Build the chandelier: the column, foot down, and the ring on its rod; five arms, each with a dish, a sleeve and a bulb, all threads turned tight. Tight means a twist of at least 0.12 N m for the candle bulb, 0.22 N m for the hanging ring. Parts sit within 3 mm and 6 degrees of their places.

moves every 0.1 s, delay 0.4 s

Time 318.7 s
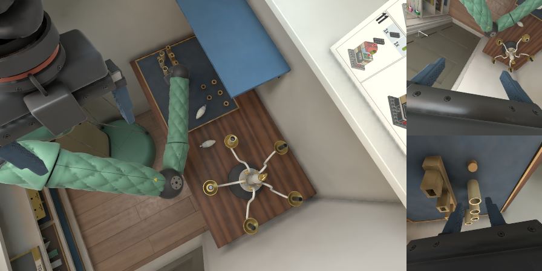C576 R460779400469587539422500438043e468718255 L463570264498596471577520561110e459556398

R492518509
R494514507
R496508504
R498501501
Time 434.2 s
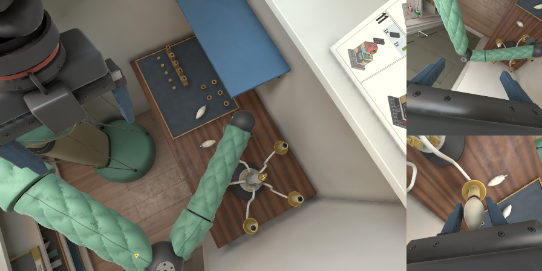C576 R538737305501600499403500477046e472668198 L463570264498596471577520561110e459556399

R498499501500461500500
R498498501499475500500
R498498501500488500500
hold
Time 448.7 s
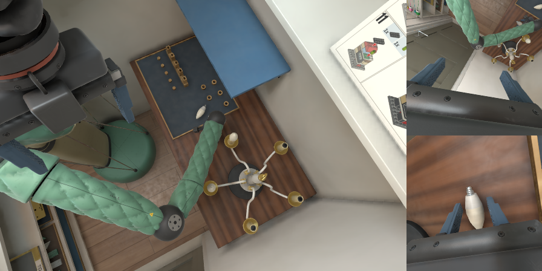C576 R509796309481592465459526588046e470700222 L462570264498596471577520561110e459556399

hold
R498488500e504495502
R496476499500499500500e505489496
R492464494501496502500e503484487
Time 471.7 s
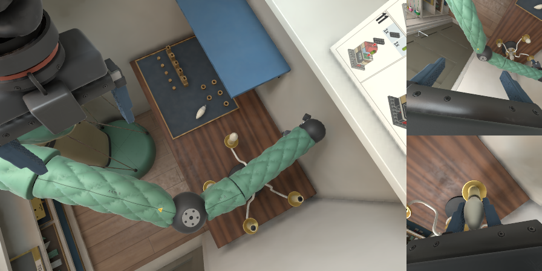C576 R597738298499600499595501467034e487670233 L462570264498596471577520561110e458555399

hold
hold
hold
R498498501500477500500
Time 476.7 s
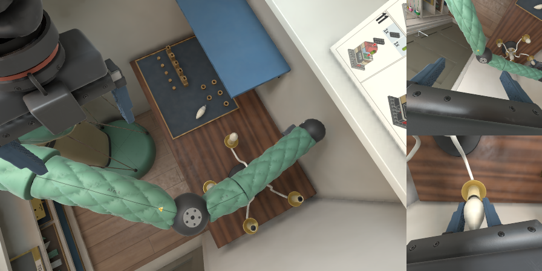C576 R597738298499600498450501587034e489664233 L462570264498596471577520561110e458555399

R498498501499552499500
R498498501499553499500e504505516
R498498501499550499500
R498497501499544500500
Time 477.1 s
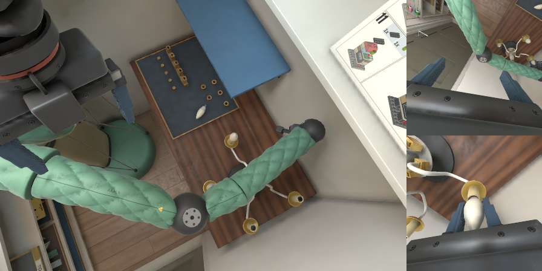C576 R597738298499600499528501596034e489666233 L462570264498596471577520561110e458555399

R498497501500539500500
R498497501499537500500e504503517
R498497501499537500500
R498498501499537500500
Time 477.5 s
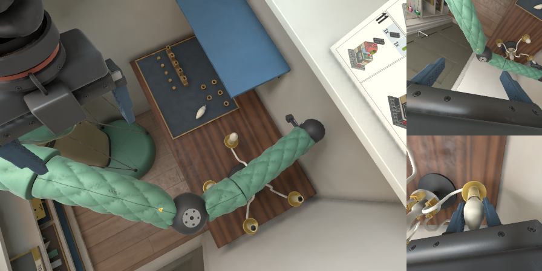C576 R597738298499600499589501545034e488668233 L463570264498596471577520561110e458555399

R498498501499537499500
R498499501499538499500e503504515
R498500500500536500500
R498499500500529500504
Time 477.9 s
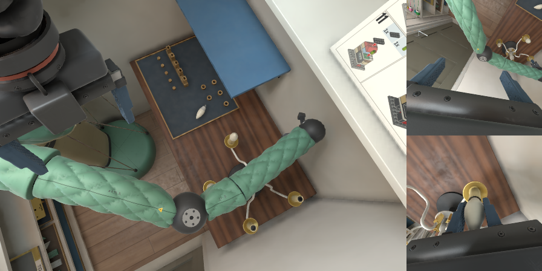C576 R597738298499600499600501498034e488669233 L462570264498596471577520561110e458555399

R498499500500521499500
R498499500500514499500
R498499500499508500500
R498499501499504500500
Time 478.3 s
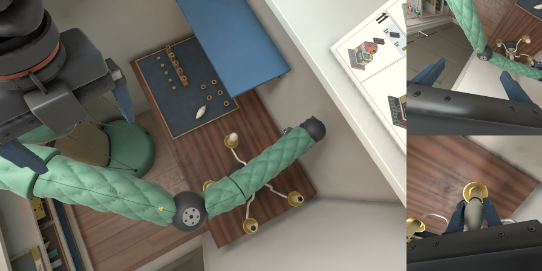C576 R597738298499600499585501447034e488670234 L463570264498596471577520561110e458555399

R498498501500502500500
hold
R498498501500501500504
hold
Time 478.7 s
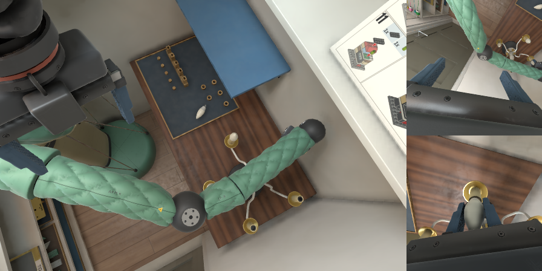C576 R597738298499600499579500439034e488671234 L462570264498596471577520561110e458555399

hold
R498498501500501500512
hold
hold
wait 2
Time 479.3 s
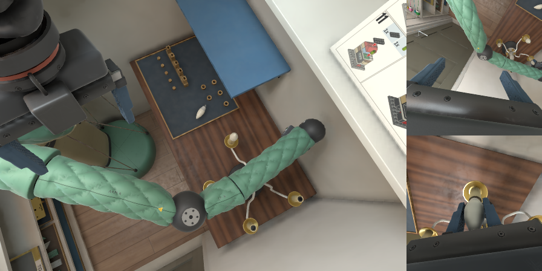C576 R597738298499600499579500439034e488671234 L462570264498596471577520561110e458555399

hold
R496488497
R492478493
R486470489e499489488
R477469486
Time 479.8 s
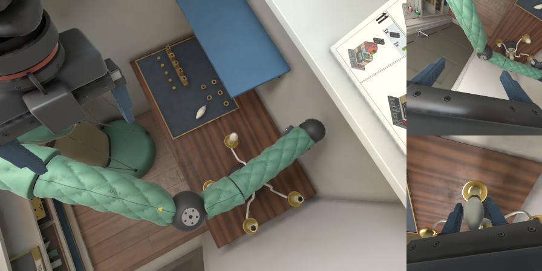C576 R597738298499600499579500438046e487671234 L462570264498596471577520561110e458555399

R465473485503499498500
R455482488506499496500
R460490492505500497500e481507466
R469495497504500498500
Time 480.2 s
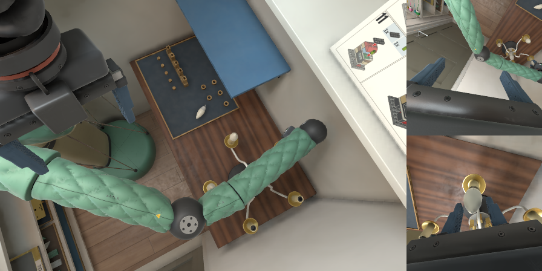C576 R591727293499600499579500438046e485667223 L463570264498596471577520561110e458555399

R475498500504499498500e486517486
R475499500505499498500e481538491
R474499499505500497500e477551496
R470500498505500497500e473555497
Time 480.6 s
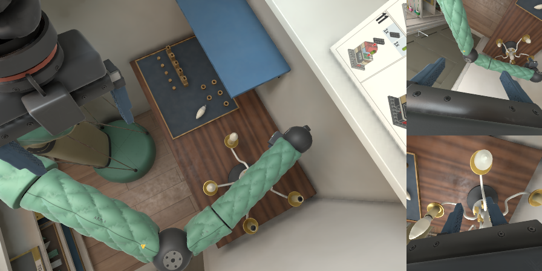C576 R576722289504600505579500439046e475668204 L462570263498596471577520561110e458555399

R467500497506500496500e471551497
R466501497506500496500e470547497
R463503499507500495500e466547498
R460505502508499495500e462546498
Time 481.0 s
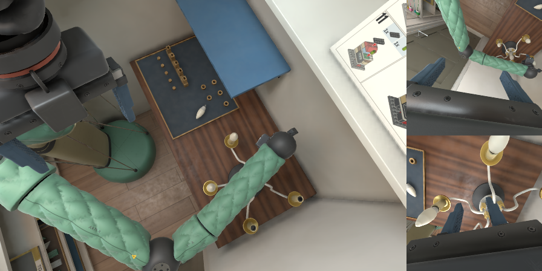C576 R563722288509599513580501440046e464687198 L463570264498596471577520561110e459556400

R458507503508499494503e459544497
R455510506509500493500e454543496
R454513509510500493500e451539495
R452518514511499492500e447537495
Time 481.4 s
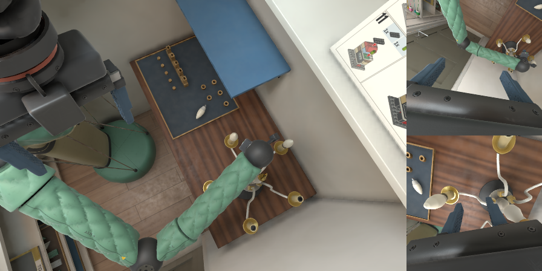C576 R547724287516596524580502440046e447707194 L462570263498596471577520561110e459556399

R452523519512499492500e445533495
R455527524512499491500
R460529528512499491500
R464533534512499492500
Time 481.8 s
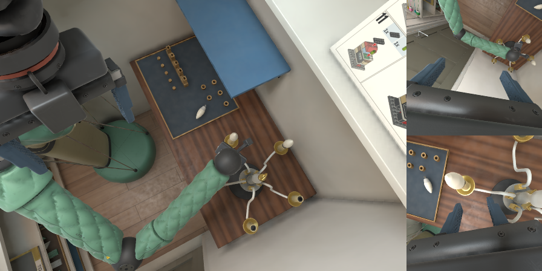C576 R530729290525590536580501441049e424724191 L462570264498596471577520561110e459556400

R471534536511500492500
R475536539511500492500
R480535540510499492500e467525524
R483536542510499493500e473523527
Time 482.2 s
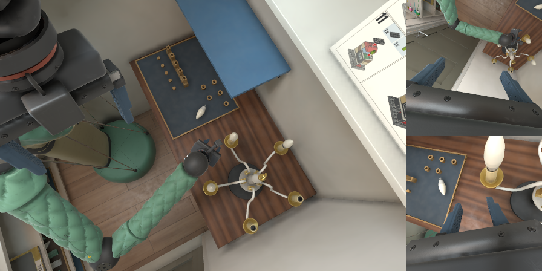C576 R512741301536577552581501442049e401737192 L462570264498596471577520561110e459556400

R487536543509500493500e477523531
R490536544508500494500e483521533
R492536544507500495500
R495535544505500496500e483525550
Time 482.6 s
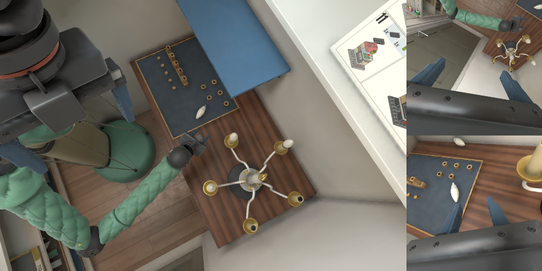C576 R501760320545561565582501443049e384749203 L462570264498596471577520561110e459556399

R498532541503500497500e477528564
R499526534e484520555
R500518524e498509532
R501509513e505503514
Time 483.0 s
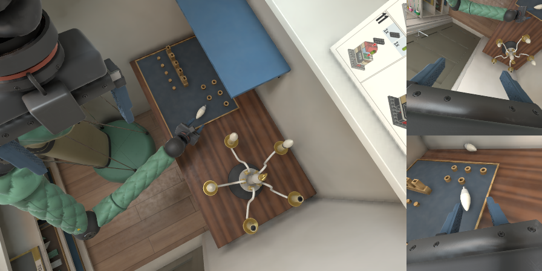C576 R498774337549551571582501443049e375759220 L462570264498596471577520561110e459556399

Re505501505
R499499500
hold
hold
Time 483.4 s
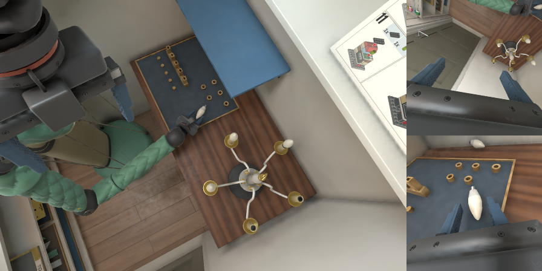C576 R499785351550549572582500443049e370765237 L462570264498596471577520561110e459556399

R502504507
R507513513501500499500
R510517516
R509517515
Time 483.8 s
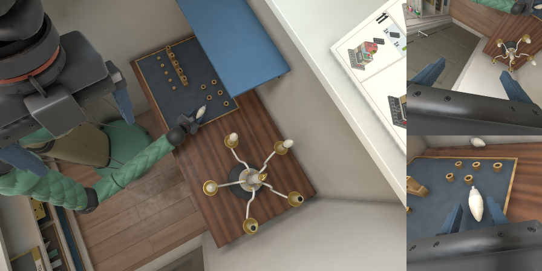C576 R499785350550549572582500443049e370765237 L463570263498596471577520561110e459556399

R506511510
hold
hold
R498498501500500500480
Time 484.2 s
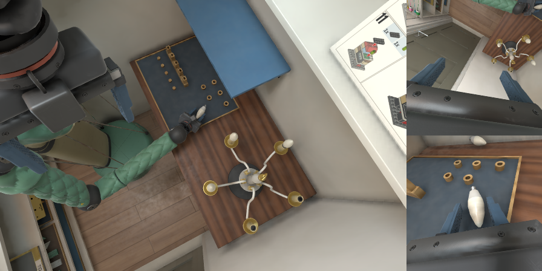C576 R502791356550548572582500443049e373766242 L462570264498596471577520561110e459556399

hold
hold
hold
hold
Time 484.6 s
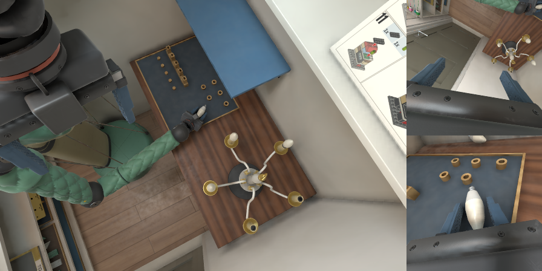C576 R504794357550548572582500443049e374766243 L462570264498596471577520561110e459556399

hold
hold
hold
hold
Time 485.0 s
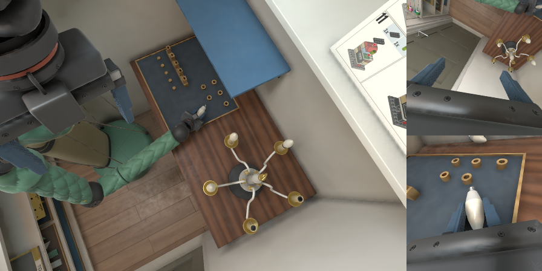C576 R504794357550548572582500443034e374766243 L462570264498596471577520561110e459556399

R499499500
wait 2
R500489500
R501478496499501500500e505500499
R504468485497502500500e497502506
R507462472495504500500e491503512
